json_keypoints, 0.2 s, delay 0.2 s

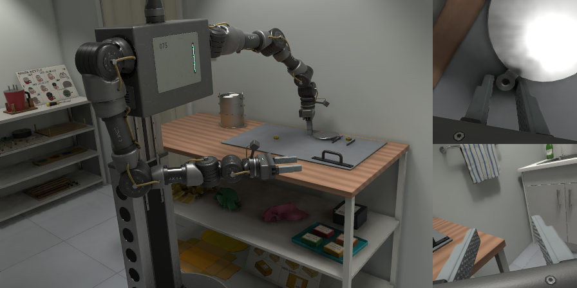R 476 137 932, 80 61 0, 61 -80 0, 64. L 226 803 821, 8 -1 -100, 30 -95 3, 28. Base. Camera 1043 -1014 1438, -58 75 -32, 80 59 -7
{"right": {"points": [380.1, 64.3, 931.9, 450.2, 170.3, 932.3, 500.9, 103.6, 932.0]}, "left": {"points": [216.3, 804.4, 941.0, 232.9, 780.6, 822.1, 218.7, 826.1, 820.6]}, "base": [0.0, 0.0, 0.000]}

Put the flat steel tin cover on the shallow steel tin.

{"right": {"points": [380.2, 64.3, 931.6, 450.4, 170.2, 932.2, 501.0, 103.6, 932.0]}, "left": {"points": [216.4, 804.8, 940.3, 230.2, 790.6, 821.1, 221.9, 817.2, 820.3]}, "base": [0.2, 0.0, 0.000]}
